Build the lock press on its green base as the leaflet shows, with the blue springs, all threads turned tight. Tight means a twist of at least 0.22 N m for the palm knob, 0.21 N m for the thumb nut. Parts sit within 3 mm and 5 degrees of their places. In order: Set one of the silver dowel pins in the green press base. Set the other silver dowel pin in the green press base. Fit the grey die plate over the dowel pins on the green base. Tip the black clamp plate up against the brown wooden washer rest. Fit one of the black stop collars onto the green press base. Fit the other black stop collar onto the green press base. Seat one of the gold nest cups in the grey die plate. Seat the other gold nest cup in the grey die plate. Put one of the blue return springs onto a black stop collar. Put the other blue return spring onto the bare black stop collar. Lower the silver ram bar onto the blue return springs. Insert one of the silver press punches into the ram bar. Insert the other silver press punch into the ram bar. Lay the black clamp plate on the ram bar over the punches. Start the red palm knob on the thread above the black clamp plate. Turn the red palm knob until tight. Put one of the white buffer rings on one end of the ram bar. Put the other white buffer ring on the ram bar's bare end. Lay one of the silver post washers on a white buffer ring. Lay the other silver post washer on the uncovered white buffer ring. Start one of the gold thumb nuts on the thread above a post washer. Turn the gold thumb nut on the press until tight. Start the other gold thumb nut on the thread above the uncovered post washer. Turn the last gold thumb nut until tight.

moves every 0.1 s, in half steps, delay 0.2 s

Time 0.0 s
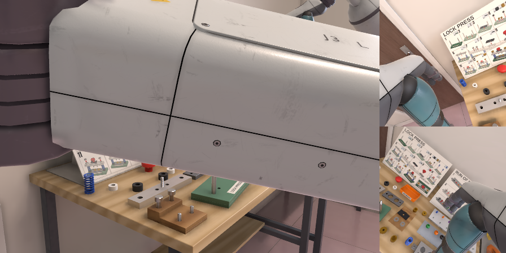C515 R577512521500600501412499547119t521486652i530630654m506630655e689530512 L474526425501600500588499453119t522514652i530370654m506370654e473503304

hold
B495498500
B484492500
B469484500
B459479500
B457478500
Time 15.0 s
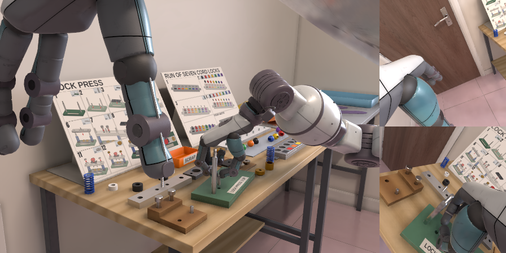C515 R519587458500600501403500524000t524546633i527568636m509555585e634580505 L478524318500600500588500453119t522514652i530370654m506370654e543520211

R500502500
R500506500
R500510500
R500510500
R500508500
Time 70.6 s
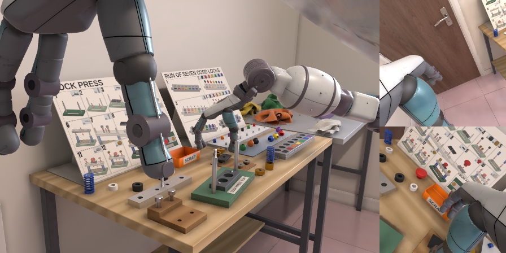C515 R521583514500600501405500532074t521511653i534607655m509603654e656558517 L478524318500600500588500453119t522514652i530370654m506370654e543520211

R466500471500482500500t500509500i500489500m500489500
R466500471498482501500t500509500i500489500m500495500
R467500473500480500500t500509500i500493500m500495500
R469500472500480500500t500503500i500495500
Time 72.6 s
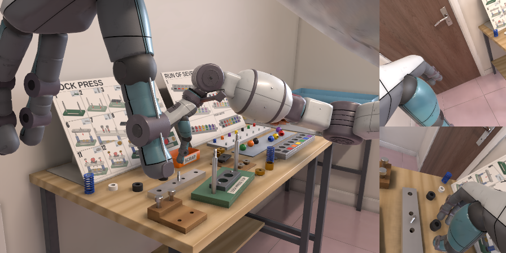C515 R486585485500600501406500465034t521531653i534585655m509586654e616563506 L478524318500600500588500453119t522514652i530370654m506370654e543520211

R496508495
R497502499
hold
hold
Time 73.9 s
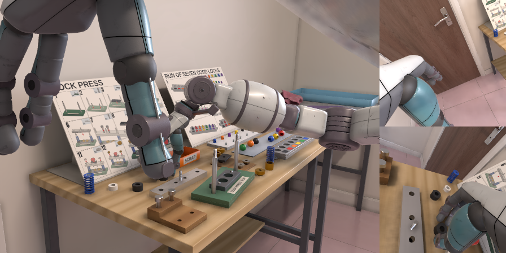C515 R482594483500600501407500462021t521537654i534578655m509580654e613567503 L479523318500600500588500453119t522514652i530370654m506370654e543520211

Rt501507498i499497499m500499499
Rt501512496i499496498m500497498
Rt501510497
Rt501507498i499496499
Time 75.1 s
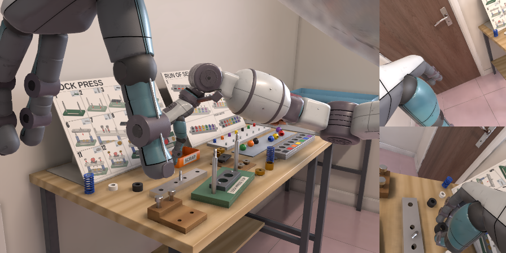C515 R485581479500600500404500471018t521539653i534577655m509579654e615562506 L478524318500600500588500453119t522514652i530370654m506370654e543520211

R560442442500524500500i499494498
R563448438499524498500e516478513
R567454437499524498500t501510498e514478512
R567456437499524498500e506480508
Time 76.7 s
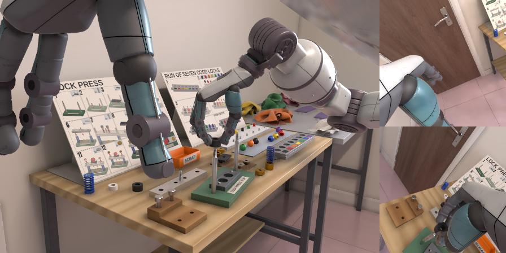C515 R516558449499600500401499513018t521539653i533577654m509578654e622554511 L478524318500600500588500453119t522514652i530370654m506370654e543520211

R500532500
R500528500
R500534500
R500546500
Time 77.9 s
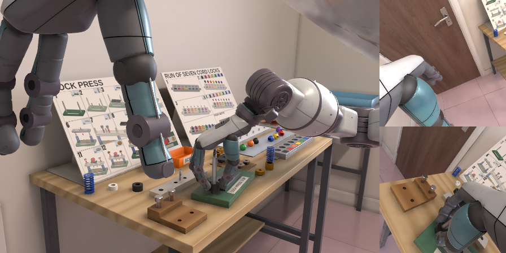C515 R516588449500600500401500513018t521539653i533576654m509578654e632568510 L478524318500600500588500453119t522514652i530370654m506370654e543520211

hold
hold
Rt501505499i500497499m500498499
Rt500499500i500499500m500499500
Ri500501500m500501500
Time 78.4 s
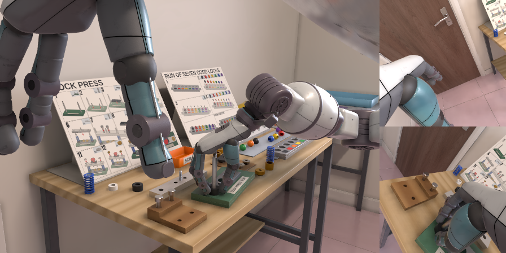C515 R516589449499600500401499513018t521539653i534577654m509578654e632568510 L478524318500600500588500453119t522514652i530370654m506370654e543520211

hold
Rt500499500i500501500m500501500
R500498500i500502500m500502500
R500486500t500495500i500506500m500505500
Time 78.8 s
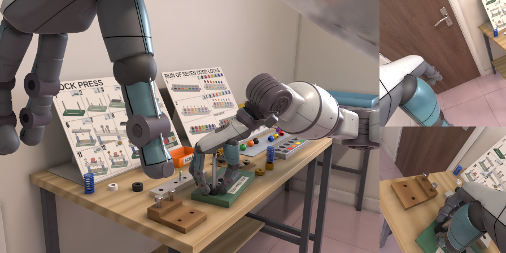C515 R516589449499600500401499513021t521537653i534578655m509580654e632568510 L478524318500600500588500453119t522514652i530370654m506370654e543520211

R498474505m500506500
R493470518m500503500
R488474538m500500501
R480480561500502500500t501498500i500502500m500500501
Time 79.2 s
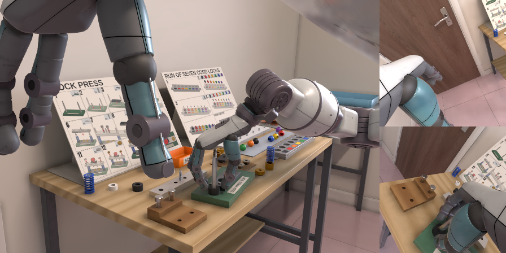C515 R516585450499600500401499512031t521533653i534583655m509585654e632567510 L478524318500600500588500453119t522514652i530370654m506370654e543520211

R470484578500504500500m500501500
R458488590500506500500i500501500m500500499e501480508
R449490589500506500500e491480504
R436492575500506500500e472488497
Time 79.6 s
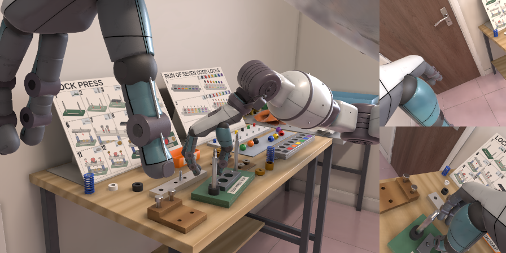C515 R511581463500600500401500514034t522531653i534585655m509585655e633564511 L479523318500600500588500453119t522514652i530370654m506370654e543520211

R426494556e453494487
R415502525501504502500e434500478
R410504497503506501500e421502468
R408508468503506501500e411504460
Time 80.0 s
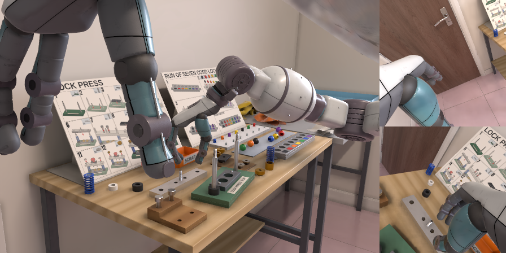C515 R495580478500600499402500518034t522531653i534585655m509585654e624561510 L479523318500600500588500453119t522514652i530370654m506370654e543520211

R408510448503506501500e411504455
R416516440e417506453
R429520441501504502500e429508456
R447522453502504504500
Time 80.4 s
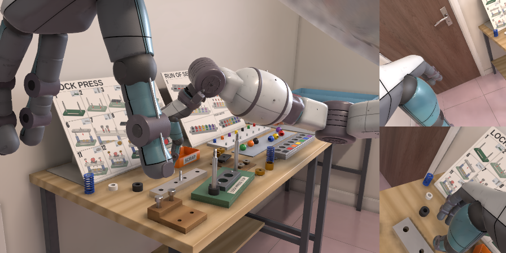C515 R479582471501600500402501522034t522531653i534585655m509585654e610561503 L478524318500600500588500453119t522514652i530370654m506370654e543520211

R466522467
R484516483
hold
hold
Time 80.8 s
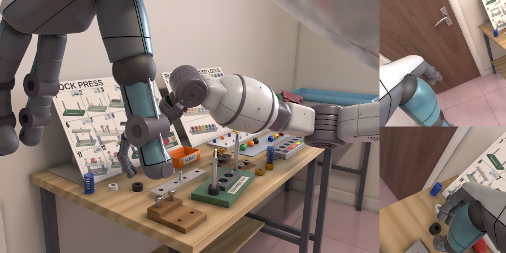C515 R469586463500600500403500523034t522531653i534585655m509585654e598563495 L478524318500600500588500453119t522514652i530370654m506370654e543520211

R500500500500500500500
R498502501
R492512501
R485522504
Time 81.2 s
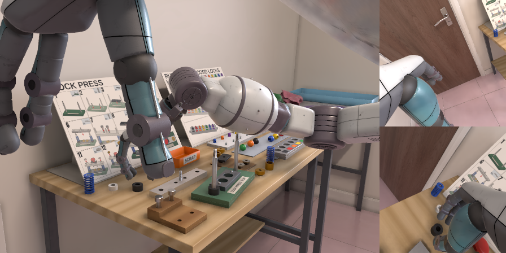C515 R469586463500600500403500523034t522531653i534585655m509585654e598564495 L479523318500600500588500453119t522514652i530370654m506370654e543520211

R486530504
R493530503t500502500i500498500m500499500
R500528500t500505500i500495500m500496500
R500532500t500508500i500492500m500492500
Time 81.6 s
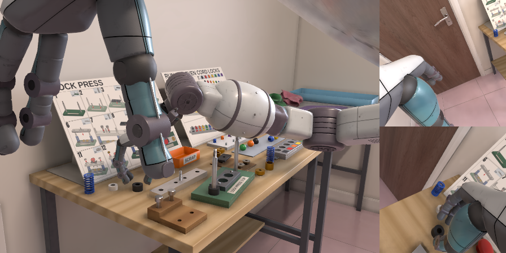C515 R467590464499600500403499523034t522531653i534585655m509585654e597565494 L479523318500600500588500453119t522514652i530370654m506370654e543520211

R495504504500500500500t500510500i500493500m500490500
Rt500504500i500495500m500496500
Rt500503500i500495500m500496500
Ri500499500m500499500
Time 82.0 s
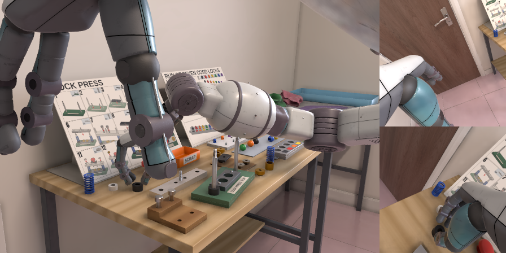C515 R467590463499600501403499523016t522540653i534577655m509576654e597565494 L479523317500600500588500453119t522514652i530370654m506370654e543520211

Rt500503499i499499499m500498499
R496504502t500503499i499499499m500498499e501488506
Rm500498500e504472514
Ri500499500e505464517
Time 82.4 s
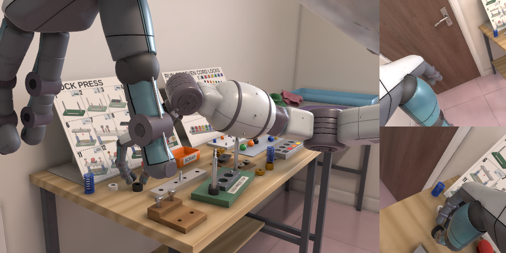C515 R466590463499600501403499523011t522542653i533574654m509574654e597565494 L479523318500600500588500453119t522514652i530370654m506370654e543520211

R501498502e506466515
hold
hold
R500502500
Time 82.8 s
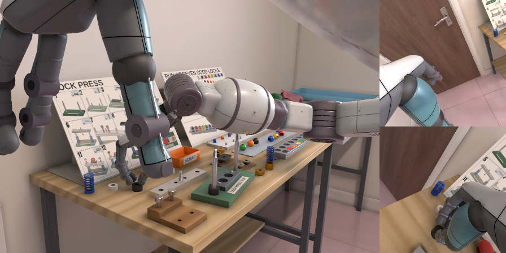C515 R466590464499600501403499524009t522543652i533573654m509572654e597559497 L478523318500600500588500453119t522514652i530370654m506370654e543520211

hold
R500500500t500504499i500498500m500499499e502490504
Rt499499501i501500501m500501501e503468512
Rt499500500i500501500m500499500e503448518
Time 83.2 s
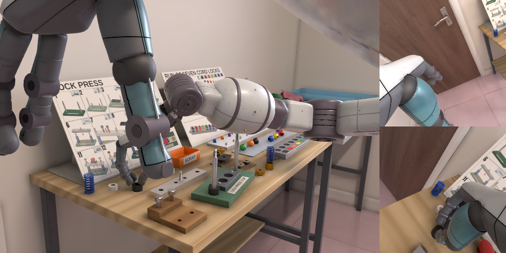C515 R466590464499600501403499523008t522544652i533573654m509572654e598558497 L478524318500600500588500453119t522514652i530370654m506370654e543520211

Rt499497501i500501500m500502501e504438520
R501500502m500501500e503436516
R501500502e502436514
Re500438511
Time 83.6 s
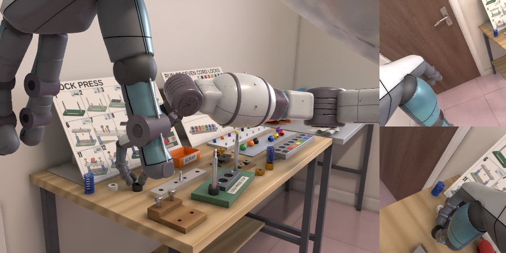C515 R466590464499600501403499523009t521543653i533573654m509573654e598550500 L478524318500600500588500453119t522514652i530370654m506370654e543520211

Re499438509
Re498436505
R501500502e496436502
Re498436501
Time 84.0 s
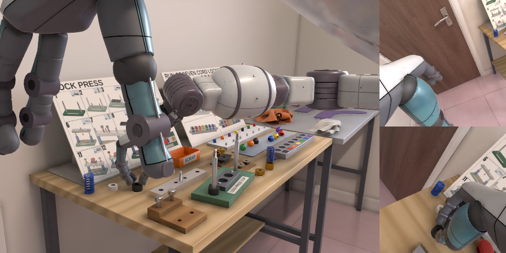C515 R466590464499600501403499523010t521542653i533573654m509573654e598537502 L478524318500600500588500453119t522514652i530370654m506370654e543520211

R501500502e497452499
hold
hold
hold
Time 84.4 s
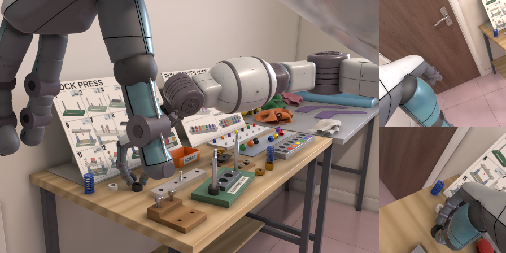C515 R466590464499600501403499523010t521542653i533573654m509573654e598524502 L478523318500600500588500453119t522514652i530370654m506370654e543520211

hold
Rt500498500i500502500m500502500
Rt500495500i500506500m500506500
Rt500492500i500509500m500509500
Rt500490500i500510500m500510500
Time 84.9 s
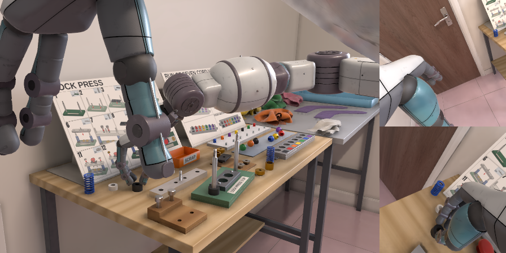C515 R466590464499600500403499523013t521541653i533574654m509574654e598524502 L478524318500600500588500453119t522514652i530370654m506370654e543520211

hold
hold
hold
hold
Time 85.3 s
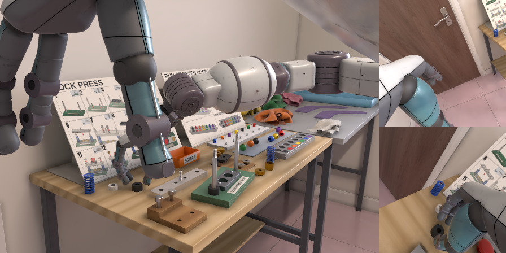C515 R466590464499600500403499523033t521531653i533585654m509585654e598524502 L478524318500600500588500453119t522514652i530370654m506370654e543520211

hold
R501508497
R502514495499502498500
R502516495
R499512498
R500508500
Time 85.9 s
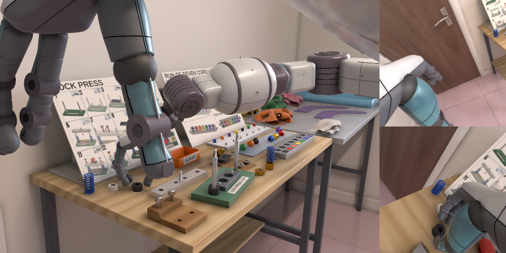C515 R466592463499600500403499524034t521531653i533586654m509586654e598525502 L479523318500600500588500453119t522514652i530370654m506370654e543520211

hold
hold
Rt501502500m500499500
Rt501506500i500496500m500495500
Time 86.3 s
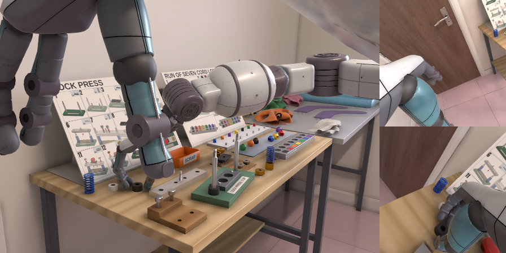C515 R466594463500600500403500524034t521531653i533586654m509586654e597526502 L479524318500600500588500453119t522514652i530370654m506370654e543520211

Rt500509500i500493500m500492500
Rt500510500i500490500m500490500
Rt500503500i500494500m500495500
Rt500498500i500496500m500501500
Rt500505499i500501500m500497499
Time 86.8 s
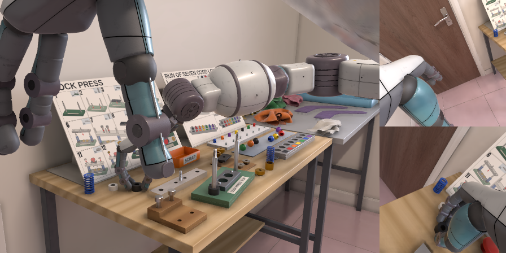C515 R466593463500600500403500524020t521537654i534577655m509578655e597526502 L479524318500600500588500453119t522514652i530370654m506370654e543520211

Rt501510497i500499499m499495498
hold
hold
Ri499497499m500494498
